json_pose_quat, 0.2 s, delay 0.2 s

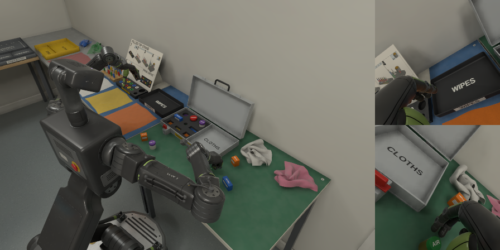R 384 -346 39, 0 -1 -100, 98 -19 0, 37, tips 15 21 124, 24 73 125, 7 73 125, -10 41 66, -22 39 59. L 514 300 246, 0 0 -100, -100 0 0, 96, tips 15 12 123, 21 -106 124, 4 -106 125, -13 -107 122, -28 -104 102. Base. Camera -298 -767 937, 61 49 -62, 61 -79 -2
{"right": {"position": [0.384, -0.346, 0.039], "rotation": [0.003, 0.772, 0.635, -0.003], "gripper": 0.037, "thumb": [0.015, 0.021, 0.124], "index": [0.024, 0.073, 0.125], "middle": [0.007, 0.073, 0.125], "ring": [-0.010, 0.041, 0.066], "little": [-0.022, 0.039, 0.059]}, "left": {"position": [0.514, 0.300, 0.246], "rotation": [0.001, 0.707, -0.707, -0.001], "gripper": 0.096, "thumb": [0.015, 0.012, 0.123], "index": [0.021, -0.106, 0.124], "middle": [0.004, -0.106, 0.125], "ring": [-0.013, -0.107, 0.122], "little": [-0.028, -0.104, 0.102]}, "base": [0.000, 0.000, 0.000]}

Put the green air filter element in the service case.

{"right": {"position": [0.385, -0.345, 0.039], "gripper": 0.038, "index": [0.023, 0.073, 0.125], "little": [-0.021, 0.039, 0.059]}}
